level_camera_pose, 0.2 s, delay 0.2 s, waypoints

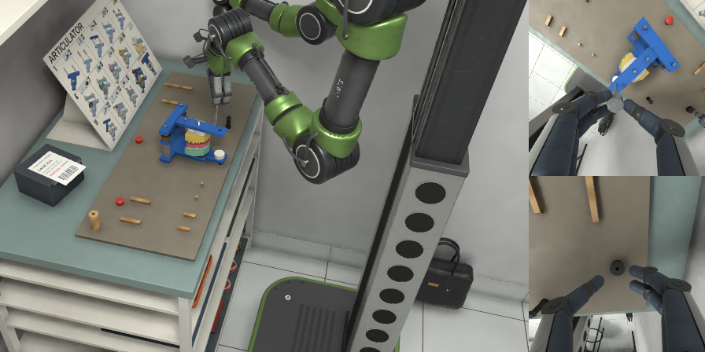R -56 1020 1531, 0 100 0, 20 0 98, 34, tips 0 -26 146, 12 25 147, -12 25 146. L -51 863 1201, -1 100 -1, -36 0 93, 14, tips 0 16 145, 12 -15 146, -12 -15 146. Base. Camera 1947, 5 68 73, 100 -8 0
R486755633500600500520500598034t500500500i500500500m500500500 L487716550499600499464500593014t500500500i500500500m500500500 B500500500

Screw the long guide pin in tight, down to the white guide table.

R486755633500600500521500598033 L490715553499600500464500593001t500489496i500509497m500510497 B499500500
